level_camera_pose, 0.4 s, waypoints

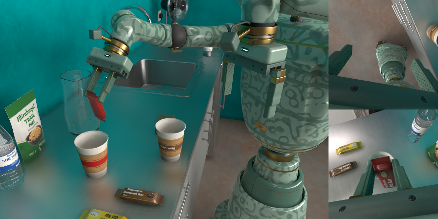R -183 298 648, -38 74 -56, -89 -13 43, 33. L 169 240 501, 0 100 0, -49 0 87, 110. Camera 526, 0 46 89, 100 0 0
R454574412462574444411487543033 L542560375500600500451500587110

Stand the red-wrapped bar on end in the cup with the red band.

R450574401459559430414499550027
